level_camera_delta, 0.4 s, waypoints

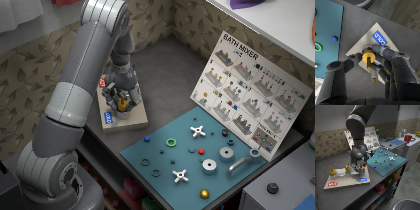R -122 1245 1261, -1 100 0, -81 0 58, 33, tips 0 -25 175, 30 20 176, 0 31 178, -30 18 176. Base. Camera 1343, 0 71 71, 100 0 0

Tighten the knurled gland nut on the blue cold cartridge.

R497499499499603499485t500510497i500498500m500489497r500498500 B500500500
